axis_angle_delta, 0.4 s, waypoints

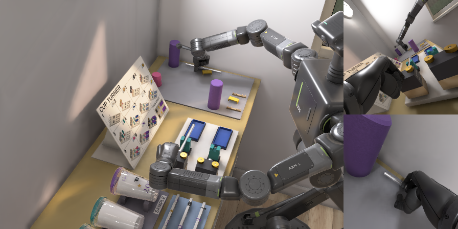R 358 -727 819, 0 -1 -100, -39 -92 1, 9, tips 18 30 105, 18 64 107, 7 44 74, -10 40 65, -22 39 59. L 536 36 917, -16 -52 -84, 18 82 -55, 0, tips 21 -44 80, 17 -50 125, 6 -43 75, -10 -40 67, -22 -39 60. Base. Camera 669 1136 2029, -8 -77 -63, -100 6 6

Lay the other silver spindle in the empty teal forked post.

right position: -1.4 -2.7 -0.4; rotation: 0.57 -0.82 0.02 0.9; gripper: 0.9; thumb: 0.0 -0.1 0.1; index: 0.0 0.0 0.1; middle: 0.0 0.0 0.1; ring: 0.0 0.0 0.0; little: 0.0 0.0 0.0
left position: -0.2 -0.1 -1.4; rotation: 0.97 0.04 0.22 1.4; thumb: 0.0 0.0 0.0; index: 0.0 -0.1 0.0; middle: 0.0 0.0 0.1; ring: 0.0 0.0 0.1; little: 0.0 0.0 0.1
base: 0.0 0.0 0.0
